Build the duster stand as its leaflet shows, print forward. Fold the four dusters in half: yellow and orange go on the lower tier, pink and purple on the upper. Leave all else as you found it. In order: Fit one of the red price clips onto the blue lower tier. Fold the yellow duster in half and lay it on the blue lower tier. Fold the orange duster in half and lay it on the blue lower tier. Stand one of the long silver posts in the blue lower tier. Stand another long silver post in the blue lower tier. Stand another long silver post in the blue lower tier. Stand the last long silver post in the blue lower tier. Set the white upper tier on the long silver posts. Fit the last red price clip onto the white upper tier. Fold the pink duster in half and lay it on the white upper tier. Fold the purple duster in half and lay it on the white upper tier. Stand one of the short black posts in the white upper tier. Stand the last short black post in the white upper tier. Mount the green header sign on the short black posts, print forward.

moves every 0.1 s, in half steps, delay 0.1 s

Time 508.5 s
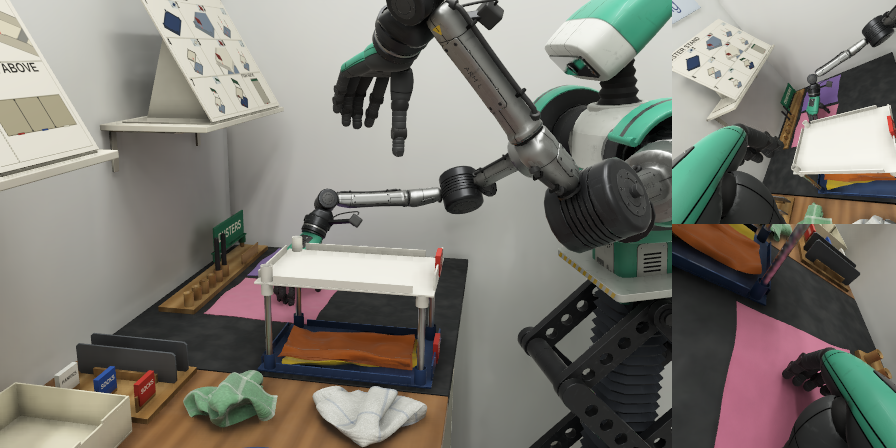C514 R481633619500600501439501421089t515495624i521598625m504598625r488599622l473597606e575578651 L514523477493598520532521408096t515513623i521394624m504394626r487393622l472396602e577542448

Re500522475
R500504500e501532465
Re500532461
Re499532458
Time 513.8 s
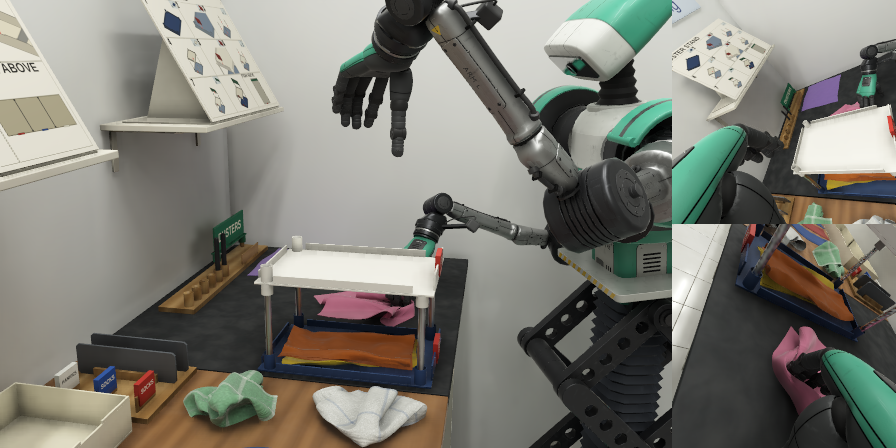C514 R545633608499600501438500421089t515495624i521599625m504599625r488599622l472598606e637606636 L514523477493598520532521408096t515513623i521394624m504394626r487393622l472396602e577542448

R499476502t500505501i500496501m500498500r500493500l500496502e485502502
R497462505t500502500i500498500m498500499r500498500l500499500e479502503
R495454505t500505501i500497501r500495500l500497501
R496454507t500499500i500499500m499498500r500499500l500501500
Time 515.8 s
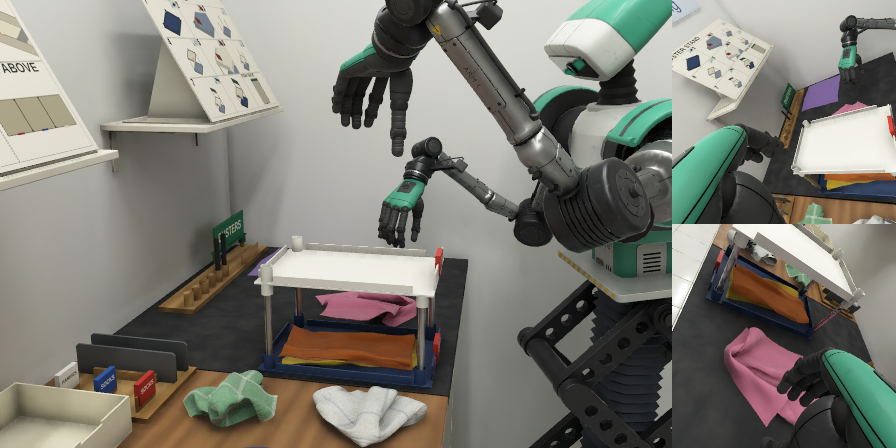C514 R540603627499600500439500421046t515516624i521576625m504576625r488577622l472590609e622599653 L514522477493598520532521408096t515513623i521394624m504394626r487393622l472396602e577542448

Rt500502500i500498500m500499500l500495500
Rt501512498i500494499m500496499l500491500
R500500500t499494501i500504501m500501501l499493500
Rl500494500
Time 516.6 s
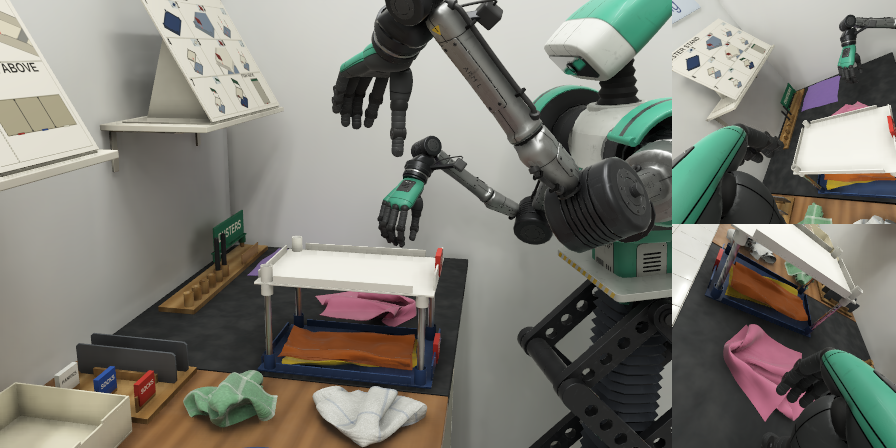C514 R540602628500600500439500421041t515519625i521575626m504575626r488576622l472578609e622598654 L514523477493598519532521407096t515512623i521394624m504394626r487393622l472396602e578541447

Le529474477
Le526472480
Le528470481
Le525470484
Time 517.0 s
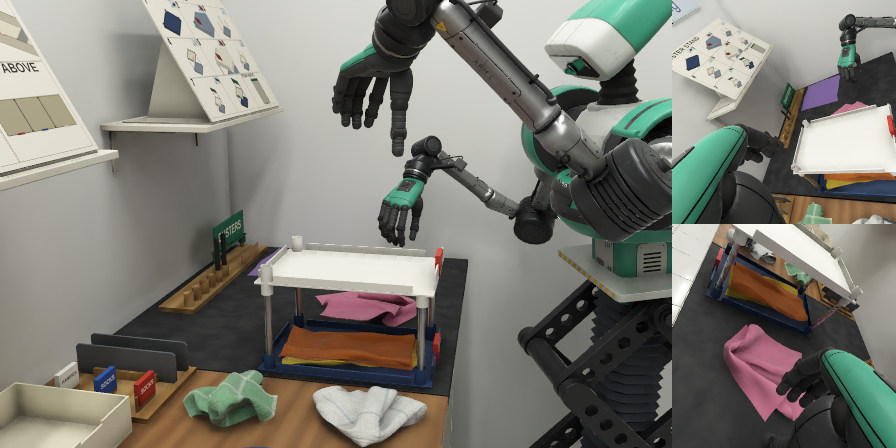C514 R540602628500600500439500421041t515519625i521575626m504575625r488576622l472578609e622598654 L514523477493598519532521407096t515512623i521394624m504394626r487393622l472396602e584535442

Le524470486
Le520470489
hold
Le510490494
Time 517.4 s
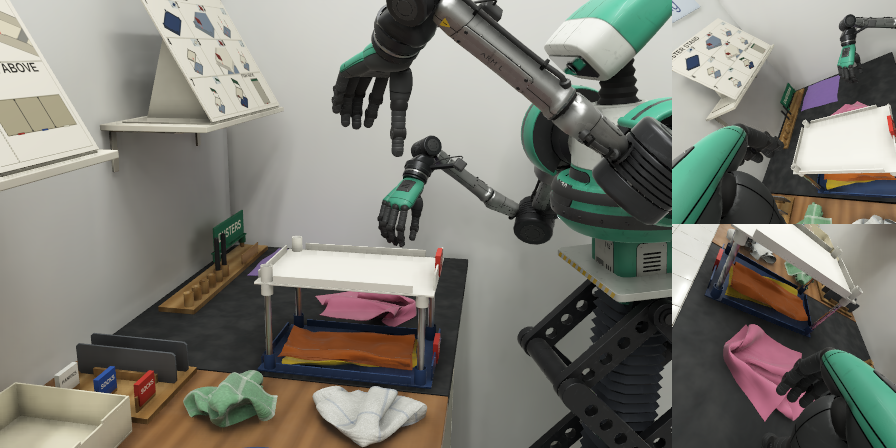C514 R540602628500600500439500421041t515519625i521575626m504575625r488576622l472578609e622598654 L514522477493598519531521407096t515512623i521394624m504394626r487393622l472396602e589529439

hold
hold
Lt500499500i500501500
R498498501 L502502509
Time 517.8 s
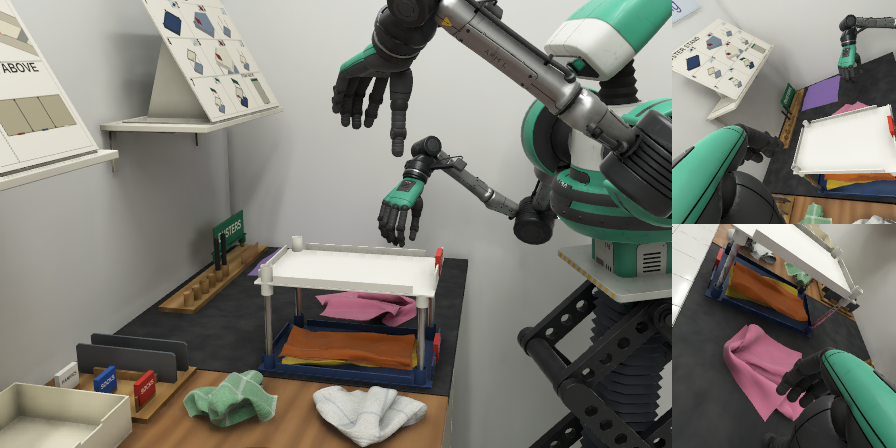C514 R540602628500600500439500421041t515519625i521575626m504575625r488576622l472578609e622598654 L514523477493598520532521407096t515512623i521394624m504394626r487393622l472396602e590528439

R495498503500498500500 L503506519t500498500i500501500r500501500l500501501
R491496502500496500500 L504510532498498499500t500499500m500501499l501502502
R489494503500494500500 L506514541t500498501i500498500m500503500r500503500
R486492505500492500500 L507518552496498499500t500499501i500497499l500501501
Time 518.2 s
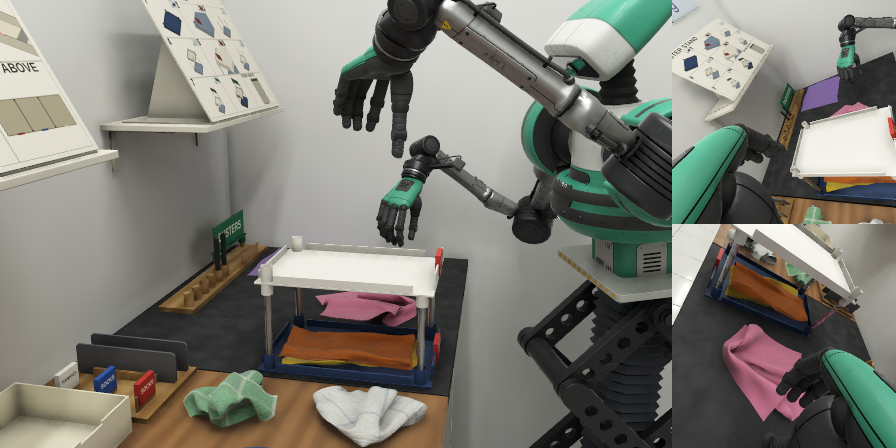C514 R539602629500600500440500420041t515519625i521575626m504575625r488576622l472578609e621598654 L515524480493598519532520407096t515510623i521400626m504394625r487394622l472396603e590528439

R484492504500490500500 L508522562t500497501i500499499m500503500
R481492503500490500500e474484518 L509528577497498497500t500494501m500501500r500502500l500502501
R478492506500488500500e475478524 L509532583497498497500t500487502i500504501m500502500r500504500l500503502
R476492506500488500500e474480520 L510534587497498497500t500498500i500502500m500503500
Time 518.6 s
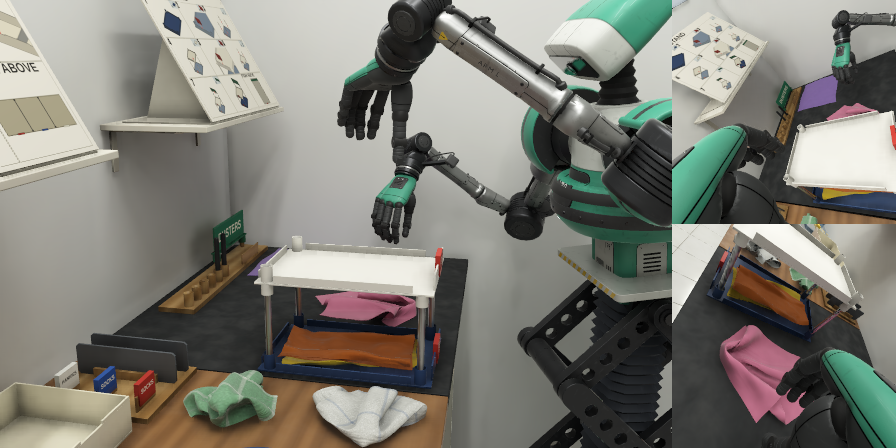C514 R536601629500600500445500416041t515519625i521575626m504575625r488576622l472578609e616595657 L516528493493598516534518407094t515507624i521399625m504398625r487397622l472399604e590530438

R476492506500488500500 L512532588496498499500t500492501i500507501m500504500r500504500l500502501
R478494506500488500500 L512534588496498499500t500503499i500501500m500502500r500502500l500501501
R478492506500488500500 L510536587496498499500t500500499i500503500m500505500r500504500l500503501e477500517
R476494506500488500500e474482512 L508536587t500493500i500504500m500503500e476498519
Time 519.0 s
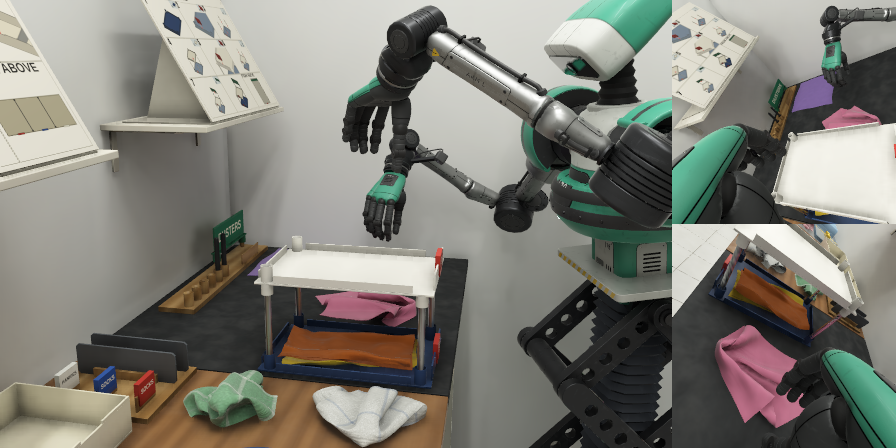C514 R531599631500600500453500412041t515519625i521575626m504575625r488576622l472578609e610592660 L518535511495599513535514407082t515499625i521404626m504401625r487402622l472402606e587531440

R476494506500488500500e475478516 L510536586498498499500t500500499i500500499m500501500r500501500l500502501e474496520
R478498506500488500500e476484514 L510540586497498497500t500499500i500499500m500501500r500503500
R476494506499488502500e475486508 L508536585496498499500t500490500i500505500m500505500r500505500l499500500
R476496504499488502500 L508538585496498499500t500498500i500503500m500502500r500502500l500501500
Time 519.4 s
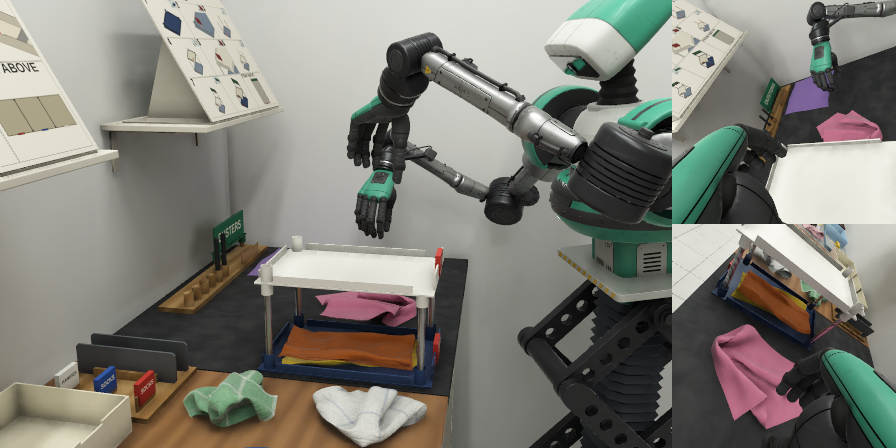C514 R526598632500600500461500408041t515519625i521575626m504575625r488576622l472578609e605588663 L520543529496599511537511408079t515499624i521405625m504404625r487404622l473407608e581531445

R476496504500488500500 L508538585496498499500t500499500i500504500m500505500r500504500l500503501
R478498505500488500500 L510540586496498499500t500500499i500500499m500501500
R478498506500488500500e478480506 L510540587498498499500t500488500i500505501m500504500r500505500l500503501e463496544
R478498506500488500500e476478506 L509538589498498499500t500499500i500504500m500504500
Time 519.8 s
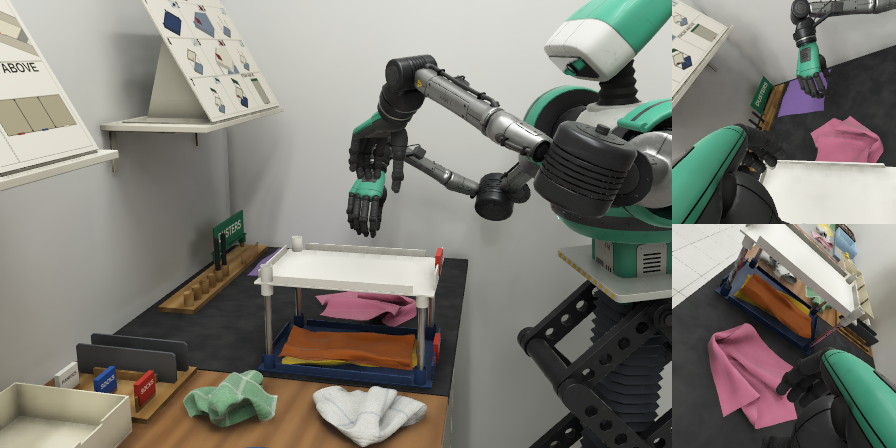C514 R521598633500600500469500405041t515519625i521575626m504575625r488576622l472578609e599585663 L521552546497600507538508408070t515494625i521410625m504409625r487410622l472409608e573531453

R478498506500488500500e475482502 L509538591498498499500t500494500i500505500m500503500r500504500l500503501
R478498505500488500500e473484499 L508540593498498499500t501483497i500511499m500506499
R476498506500488500500e475482502 L508540593498498499500t500500499i500502500m500504500r500504500l500504500
R476500506500488500500 L509540591t500502500i500501500m500501500
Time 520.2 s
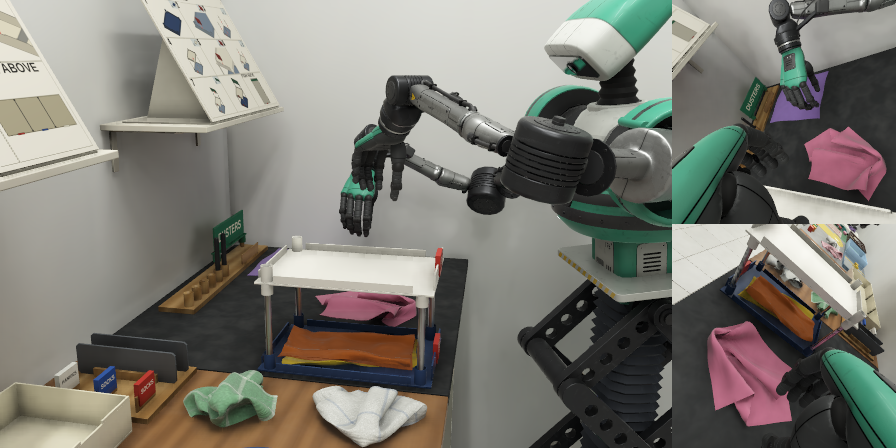C514 R516597634500600500478500403041t515519625i521575626m504575625r488576622l472578609e594581664 L523560565498600505539506408054t515484624i521417625m504413625r487414622l472412609e565530464

R476500506499488502500 L509542591498498499500t499508501i500499500m500504500r500504500l500503500
R476500504499488502500 L509544589i500502500m500504500l500502500
R478500505500488500500e474482497 L508546585498498499500t500499500i500503500m500502500l500502500
R477502500500488500500e472482495 L506548580t500499500i500501500r500503500l500503500
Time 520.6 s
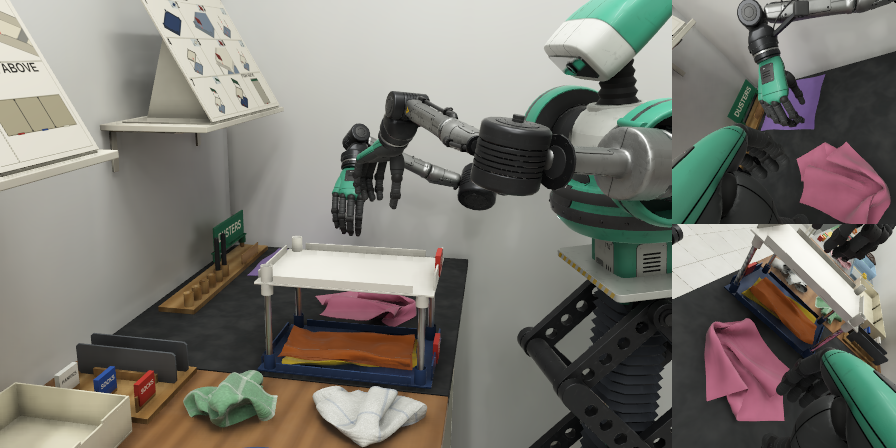C514 R511598635500600500486500401041t515519625i521575626m504575625r488576622l472578609e588578662 L524569584499600504540504409053t515486624i521419625m504418625r487418622l472416609e558531480

R476504498500490500500 L504548578498496501500t500491500i500504500m500502500r500504500l500504500
R473508493500488500500 L506550572t500499500i500502500m500502500r500502500l500501500
R473510491500488500500 L505554566498498499500t500498500i500504500m500505500r500503500l500503500e496514563
R473512486500488500500 L502558554m500505500
